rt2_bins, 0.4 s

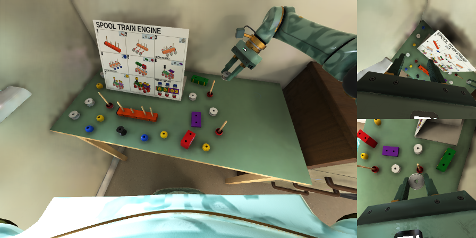R 625 -219 136, -13 49 -86, 97 26 0, 36. L 634 431 493, 30 5 -95, 27 -96 3, 58. Base. Camera 191 -1 488, 51 -1 -86, -1 -100 0

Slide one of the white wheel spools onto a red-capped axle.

0 126 153 126 126 128 128 193 128 128 128 128 128 128 121 128 128 128
